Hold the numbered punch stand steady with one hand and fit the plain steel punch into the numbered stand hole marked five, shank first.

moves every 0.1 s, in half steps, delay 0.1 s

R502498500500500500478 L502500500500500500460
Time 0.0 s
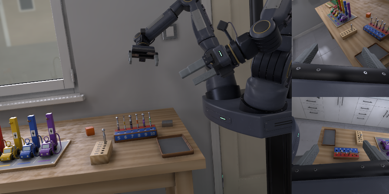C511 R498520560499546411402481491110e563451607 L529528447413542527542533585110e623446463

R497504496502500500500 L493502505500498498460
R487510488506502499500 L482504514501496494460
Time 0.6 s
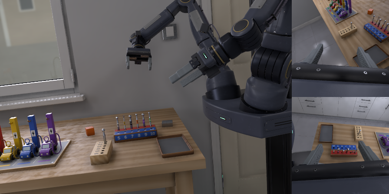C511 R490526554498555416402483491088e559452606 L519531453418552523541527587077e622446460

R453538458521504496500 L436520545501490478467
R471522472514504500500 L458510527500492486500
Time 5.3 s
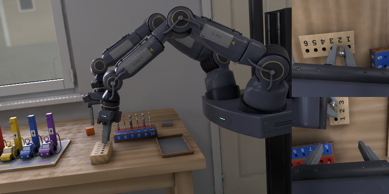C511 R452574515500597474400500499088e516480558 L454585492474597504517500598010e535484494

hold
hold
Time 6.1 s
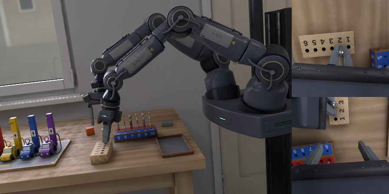C511 R452574515500597474400500499088e516480558 L454584492474597504517500598008e535484494

L502468500
L502470500
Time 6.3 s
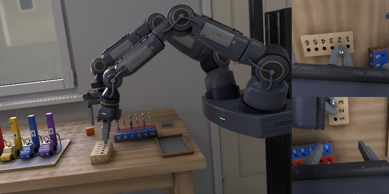C511 R452574515500597474400500499088e516480558 L454582492475597504517500598008e536483494

L502474498
L501480488
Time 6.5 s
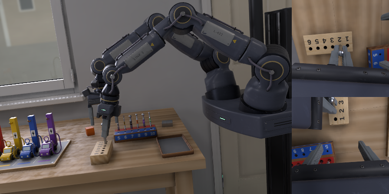C511 R452574515500597474400500499088e516480558 L454579492474597504517500598008e537481494

R502500498 L501486476
R502504486 L501490462
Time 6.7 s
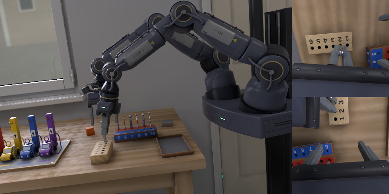C511 R452574516500597474400500499088e516480558 L454576491474597504517500598008e537480494

R502512470 L502494452
R503524454 L502498448
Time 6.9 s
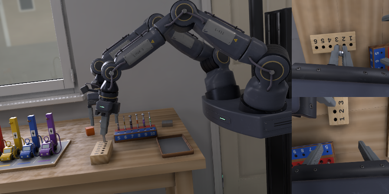C511 R451575515500597474400500499088e515481557 L454576487474597504518500598008e537479491

R503536444 L502502450
R502544446500502500500 L503504462
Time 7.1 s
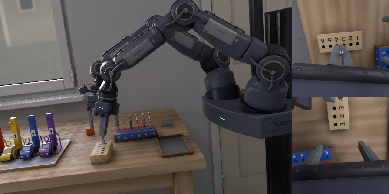C511 R452577510500597474400500499088e515483554 L454575482474597504517500598008e537479488

R502552452 L503504474
R502550466 L502504486
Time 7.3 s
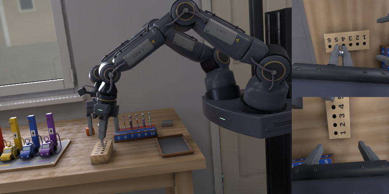C511 R451582504500597474400500500088e513488550 L454576477474597505517500598008e536479485

R503544478500500502487 L503504494
R501532488 L502502500
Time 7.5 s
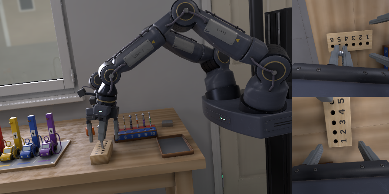C511 R451588500501597474400501500088e512492547 L454577475474597504517500598008e536480484

R503520494
R502508498
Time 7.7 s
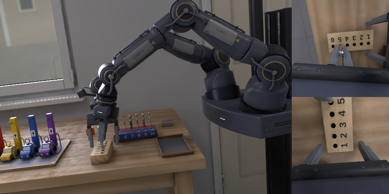C511 R452592498500597474400500500088e512495545 L454577475474597504517500598008e536480484

hold
hold
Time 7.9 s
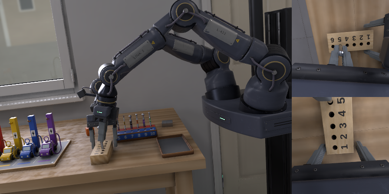C511 R452593498500597474400500500075e511496545 L454577475474597504517500598008e536480484

R502498502500500500460
R502498502500500500460
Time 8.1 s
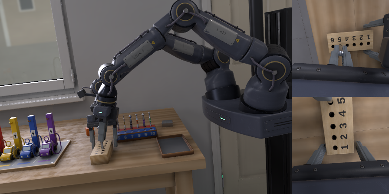C511 R452593498500597474400500500075e511496545 L454577475474597504517500598008e536480484

R502498500500500500460
R502498500500500500490
